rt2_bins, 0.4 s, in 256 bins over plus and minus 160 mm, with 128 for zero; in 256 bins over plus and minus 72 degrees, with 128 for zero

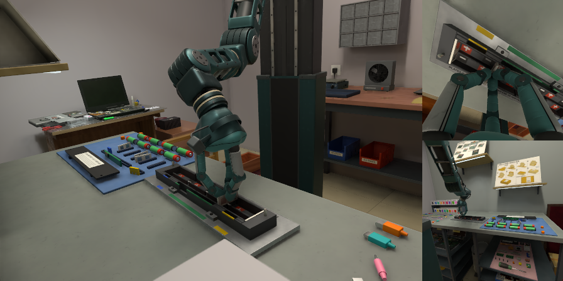R 541 181 901, 0 6 -100, -25 -97 -6, 2, tips 0 -11 153, 7 4 152, -7 4 152. Base. Camera 943 507 1161, -72 -63 -29, -64 77 -8

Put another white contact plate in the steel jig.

0 128 127 125 128 128 128 244 128 121 131 134 131 131 121 132 131 128 128 128
